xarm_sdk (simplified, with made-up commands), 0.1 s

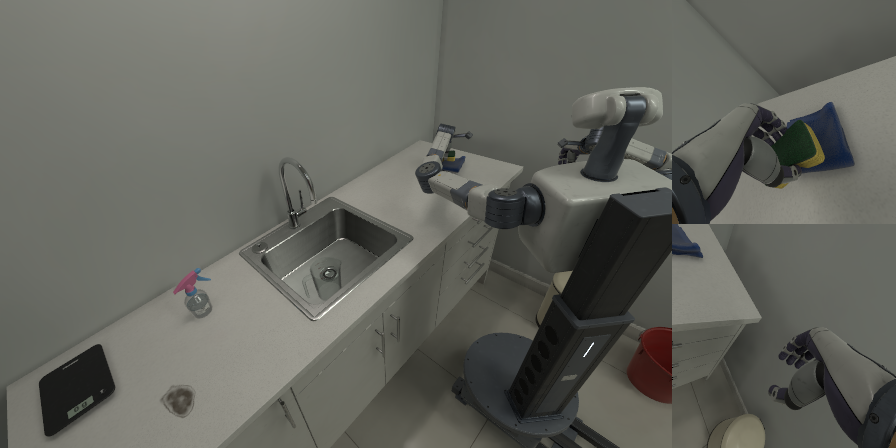R 469 -250 1043, 15 -4 -99, 96 -24 15, 42, tips 15 18 124, 21 75 125, 4 75 125, -12 76 122, -28 77 110. L 794 129 1001, 18 -7 -98, -93 33 -20, 47, tips 16 -13 125, 21 -75 125, 4 -74 126, -13 -70 122, -28 -70 109. Camera -648 694 1755, 79 2 -61, -6 -99 -12
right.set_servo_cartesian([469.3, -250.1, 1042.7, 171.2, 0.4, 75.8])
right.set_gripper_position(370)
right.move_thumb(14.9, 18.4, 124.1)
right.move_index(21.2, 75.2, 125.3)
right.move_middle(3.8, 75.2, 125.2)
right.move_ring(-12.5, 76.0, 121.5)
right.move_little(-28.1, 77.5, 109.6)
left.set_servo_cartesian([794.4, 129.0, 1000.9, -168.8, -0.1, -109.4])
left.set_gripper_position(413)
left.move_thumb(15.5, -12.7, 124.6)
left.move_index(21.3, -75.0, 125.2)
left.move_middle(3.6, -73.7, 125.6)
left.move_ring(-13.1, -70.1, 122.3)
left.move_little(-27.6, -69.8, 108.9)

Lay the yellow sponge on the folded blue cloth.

right.set_servo_cartesian([469.0, -250.2, 1042.7, 171.2, 0.3, 75.7])
right.set_gripper_position(372)
right.move_thumb(15.0, 18.2, 124.1)
right.move_middle(3.8, 75.3, 125.1)
right.move_ring(-12.4, 76.2, 121.6)
right.move_little(-28.0, 77.6, 109.6)
left.set_servo_cartesian([824.0, 99.2, 998.9, -168.3, 0.1, -112.9])
left.set_gripper_position(276)
left.move_thumb(15.0, -19.7, 124.6)
left.move_index(21.2, -72.4, 125.6)
left.move_middle(3.9, -71.7, 124.6)
left.move_ring(-12.9, -67.6, 121.8)
left.move_little(-27.5, -69.6, 108.9)
